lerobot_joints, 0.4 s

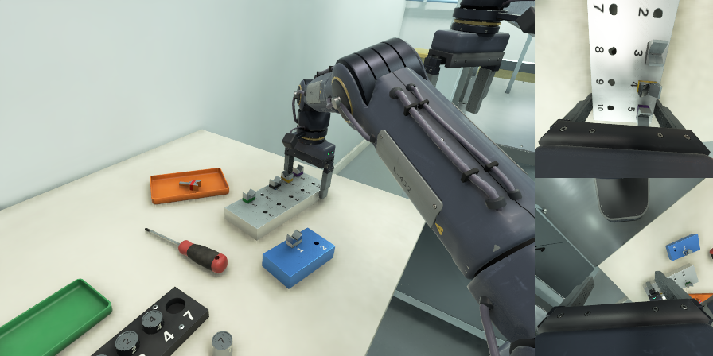R joints -29 29 7 80 -20 84 40, 445 -27 277, 0 0 -100, 0 100 0, 110. L joints -9 73 1 40 -22 72 -49, 665 103 21, 0 0 -100, 91 41 0, 100. Torso joints 501. Camera 56 470 444, 79 -34 -50, -37 -93 4
{"right_j1.pos": -29.1, "right_j2.pos": 29.3, "right_j3.pos": 7.1, "right_j4.pos": 80.0, "right_j5.pos": -19.8, "right_j6.pos": 83.5, "right_j7.pos": 40.1, "right_grip.pos": 100, "left_j1.pos": -8.9, "left_j2.pos": 72.7, "left_j3.pos": 1.1, "left_j4.pos": 40.1, "left_j5.pos": -22.3, "left_j6.pos": 71.8, "left_j7.pos": -48.8, "left_grip.pos": 91, "t1.pos": 501.1}

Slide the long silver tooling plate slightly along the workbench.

{"right_j1.pos": -29.1, "right_j2.pos": 29.3, "right_j3.pos": 7.1, "right_j4.pos": 80.0, "right_j5.pos": -19.8, "right_j6.pos": 83.5, "right_j7.pos": 40.0, "right_grip.pos": 100, "left_j1.pos": -9.3, "left_j2.pos": 68.5, "left_j3.pos": 2.5, "left_j4.pos": 49.6, "left_j5.pos": -24.1, "left_j6.pos": 67.5, "left_j7.pos": -56.3, "left_grip.pos": 82, "t1.pos": 501.1}
